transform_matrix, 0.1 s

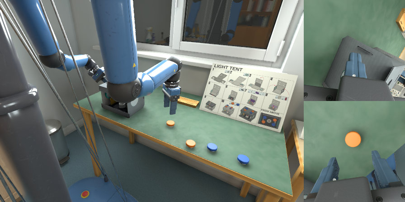R 418 -220 110, 0 0 -100, -64 -77 0, 64. L 486 250 99, 25 -66 -71, 25 -66 71, 0. Base. Camera -240 -523 528, 75 47 -47, 53 -84 2
right matrix: 0.772 -0.636 0.000 0.418 -0.636 -0.772 0.000 -0.220 0.000 0.000 -1.000 0.110; gripper: 0.064
left matrix: 0.937 0.245 0.250 0.486 0.350 -0.662 -0.662 0.250 0.003 0.708 -0.706 0.099; gripper: 0.000
base: 0.000 0.000 0.000

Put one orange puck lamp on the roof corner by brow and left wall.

right matrix: 0.772 -0.636 0.000 0.419 -0.636 -0.772 0.000 -0.220 0.000 0.000 -1.000 0.104
left matrix: 0.937 0.246 0.250 0.486 0.350 -0.662 -0.662 0.250 0.003 0.708 -0.706 0.099
